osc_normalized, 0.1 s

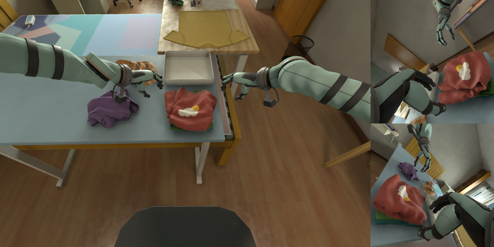R 540 -160 942, 16 21 -97, 58 77 26, 46, tips 12 10 105, 18 68 105, 3 69 106. L 551 113 941, 15 -20 -97, -59 77 -25, 41, tips 12 -12 105, 17 -66 106, 3 -66 105. Base. Head 0 50. Camera 127 0 1371, 55 0 -83, 0 -100 0

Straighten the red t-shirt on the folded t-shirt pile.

[0.037, 0.012, -0.019, 0.000, -0.003, 0.020, -0.15, 0.000, 0.000, 0.000, 0.000, 0.000, 0.000, 0.000, 0.000, 0.000, 0.047, -0.023, -0.020, 0.002, 0.001, -0.022, -0.02, 0.000, 0.000, 0.000, 0.000, 0.000, 0.000, 0.000, 0.000, 0.000, 0.000, 0.000, 0.000, 0.000, 0.000]
